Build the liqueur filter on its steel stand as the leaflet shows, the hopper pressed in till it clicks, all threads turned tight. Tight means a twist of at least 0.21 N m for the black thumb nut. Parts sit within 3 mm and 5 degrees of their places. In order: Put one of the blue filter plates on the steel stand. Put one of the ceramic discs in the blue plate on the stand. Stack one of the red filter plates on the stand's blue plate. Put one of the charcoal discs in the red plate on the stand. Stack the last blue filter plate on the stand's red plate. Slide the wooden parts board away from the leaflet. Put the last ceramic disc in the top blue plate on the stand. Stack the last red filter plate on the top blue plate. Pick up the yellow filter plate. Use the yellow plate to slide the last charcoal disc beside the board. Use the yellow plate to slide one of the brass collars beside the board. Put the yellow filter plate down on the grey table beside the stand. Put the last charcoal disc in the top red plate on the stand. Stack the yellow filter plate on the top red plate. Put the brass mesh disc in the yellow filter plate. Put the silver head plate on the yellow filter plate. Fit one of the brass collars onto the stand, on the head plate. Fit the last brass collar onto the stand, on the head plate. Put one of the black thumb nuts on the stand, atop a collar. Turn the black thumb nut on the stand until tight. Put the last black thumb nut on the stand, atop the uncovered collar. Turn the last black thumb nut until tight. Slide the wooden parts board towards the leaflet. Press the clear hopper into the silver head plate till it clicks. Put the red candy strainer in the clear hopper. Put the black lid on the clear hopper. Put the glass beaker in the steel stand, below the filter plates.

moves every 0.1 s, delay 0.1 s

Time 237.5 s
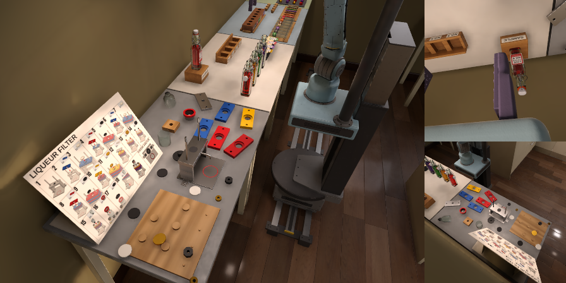C545 R543616581499600499466499406072e618575549

hold
B500501503
B500504511
B500508521
B500512532
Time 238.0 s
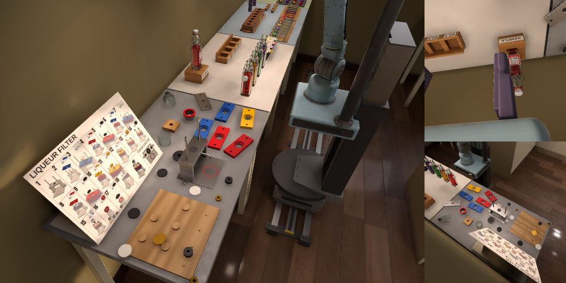C545 R543616579499600499467499405072e618575548

B501516542
B502520552
B503523560
B504525566
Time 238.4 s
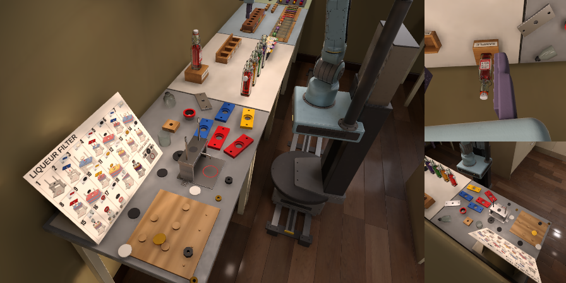C545 R538616555500600499481499402072e617575537

B505527570
B507529576
B510530579
B512529579
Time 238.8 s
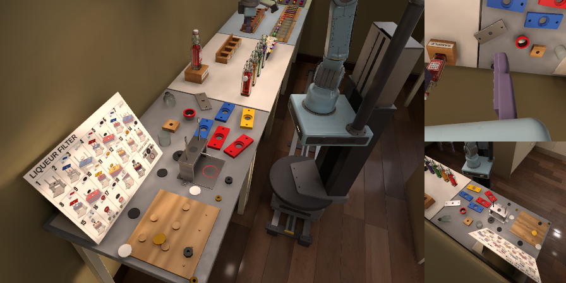C545 R534616517500600499503499400072e615575518

B513528579
B514527578
B514525573
B515522568
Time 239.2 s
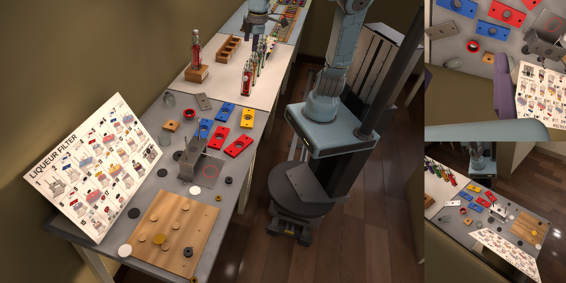C545 R537616478500600499527499404072e616575497

B515518562
B513515554
B511513547
B508508536
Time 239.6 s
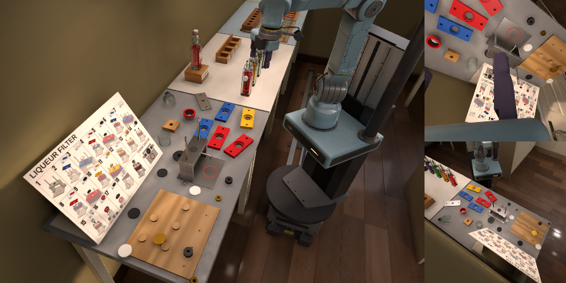C545 R543616450500600499544499410072e618575482

B503502526
B500500515
hold
hold
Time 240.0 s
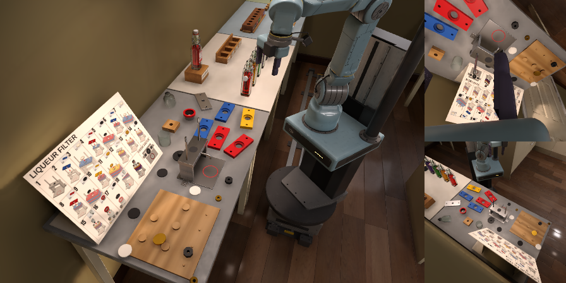C545 R547616442500600499550499413072e620575478

hold
hold
hold
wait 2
R500497500e500497500
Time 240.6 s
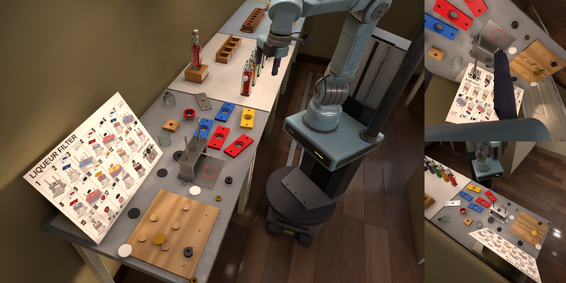C545 R547616442500600499550499413072e620575478

R500489500e500489500
R500481500e500482500
R500477500e500479500
R500476500e499479500
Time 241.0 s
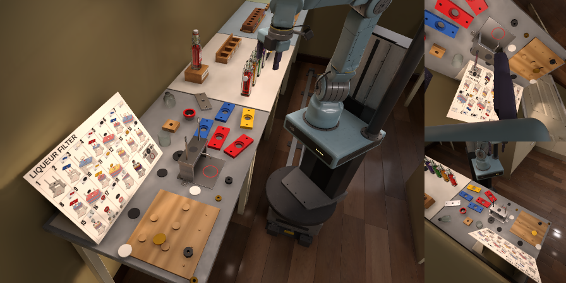C545 R547610442500600499549499413072e620571478

R500477500e500479500
R500483500e500480500
R500492500e501486500
hold
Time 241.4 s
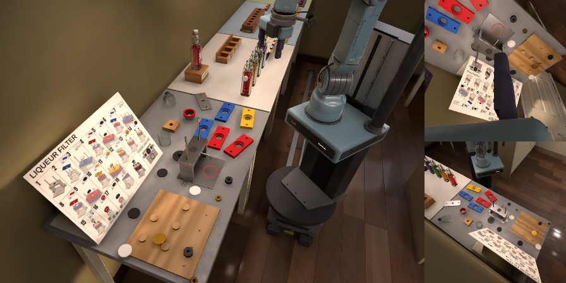C545 R547602442500600499550499413072e620562478

hold
hold
hold
R499507506500499500500
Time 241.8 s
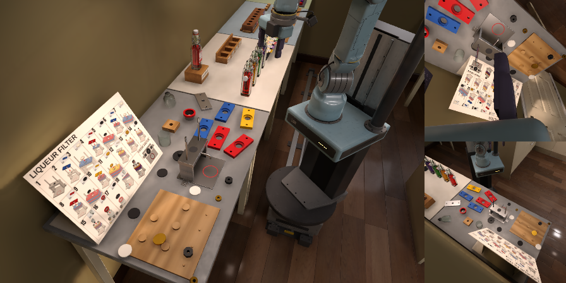C545 R547602442500600499550499413072e620560478

R497516513500497500500
R495527522500494500500
R494535529500492500500
R493540532500492500500
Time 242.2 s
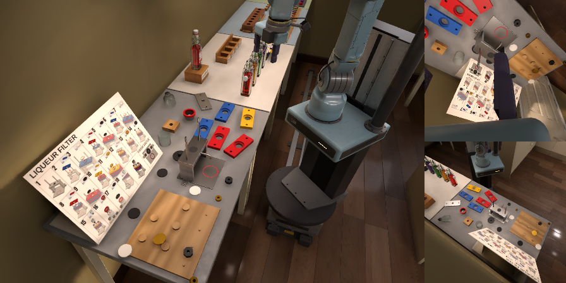C545 R545611448500600499555499417072e620559481

R493540533500492500500
R494540532500492500500
R494540533500492500500
R493540532501492501500e493502492
